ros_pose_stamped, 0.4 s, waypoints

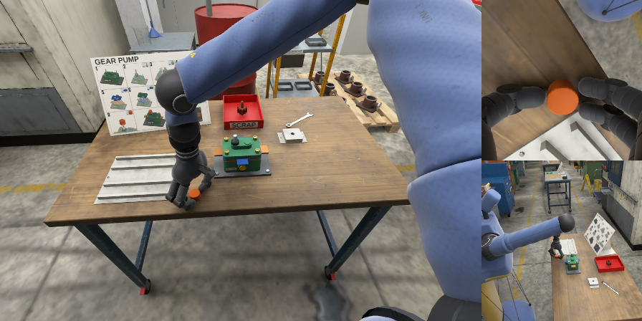R 578 32 6, -4 4 -100, -66 75 5, 36, tips 0 -30 159, 15 27 160, -15 31 160. Base. Head -12 45. Camera 136 -20 586, 69 -15 -71, -21 -98 0
pose: {position: {x: 0.5781, y: 0.0324, z: 0.0060}, orientation: {x: 0.353, y: -0.935, z: -0.024, w: 0.011}}
gripper: {position: 0.0361}
thumb: {thumb_x: 0.0000, thumb_y: -0.0297, thumb_z: 0.1587}
index: {index_x: 0.0152, index_y: 0.0272, index_z: 0.1601}
middle: {middle_x: -0.0152, middle_y: 0.0307, middle_z: 0.1604}
base: {forward: 0.0000, left: 0.0000, turn_left: 0.000}
head: {pan: -0.213, tilt: 0.779}

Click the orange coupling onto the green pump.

pose: {position: {x: 0.5781, y: 0.0322, z: 0.0058}, orientation: {x: 0.352, y: -0.936, z: -0.024, w: 0.011}}
gripper: {position: 0.0275}
thumb: {thumb_x: 0.0000, thumb_y: -0.0242, thumb_z: 0.1588}
index: {index_x: 0.0152, index_y: 0.0185, index_z: 0.1600}
middle: {middle_x: -0.0152, middle_y: 0.0313, middle_z: 0.1598}
base: {forward: 0.0001, left: 0.0001, turn_left: 0.000}
